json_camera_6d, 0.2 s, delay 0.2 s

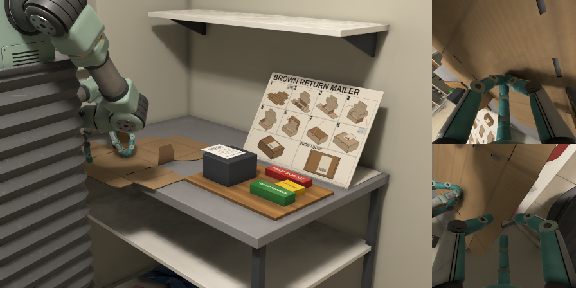R -406 70 1579, 40 61 68, -58 75 -33, 44, tips 0 -30 147, 26 15 147, -26 15 146. L -298 27 1732, 40 91 -8, -59 33 74, 0, tips 0 8 147, 6 -3 147, -6 -3 148. Base. Camera 592, 1 -95 -31
{"right": {"position": [-0.406, 0.070, 1.579], "rotation": [0.712, 0.260, -0.653, -0.576, 0.748, -0.330], "gripper": 0.044, "thumb": [0.000, -0.030, 0.147], "index": [0.026, 0.015, 0.147], "middle": [-0.026, 0.015, 0.146]}, "left": {"position": [-0.298, 0.027, 1.732], "rotation": [-0.696, 0.251, -0.672, -0.593, 0.327, 0.736], "gripper": 0.000, "thumb": [0.000, 0.008, 0.147], "index": [0.006, -0.003, 0.147], "middle": [-0.006, -0.003, 0.148]}, "base": [0.000, 0.000, 0.000]}

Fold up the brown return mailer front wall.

{"right": {"position": [-0.393, 0.088, 1.601], "rotation": [0.717, 0.260, -0.647, -0.571, 0.751, -0.332], "gripper": 0.044, "thumb": [0.000, -0.030, 0.147], "index": [0.026, 0.015, 0.147], "middle": [-0.026, 0.015, 0.147]}, "left": {"position": [-0.298, 0.040, 1.736], "rotation": [-0.695, 0.253, -0.673, -0.594, 0.325, 0.736], "gripper": 0.011, "thumb": [0.000, -0.011, 0.135], "index": [-0.018, 0.011, 0.126], "middle": [0.018, 0.011, 0.127]}, "base": [0.000, 0.000, 0.000]}
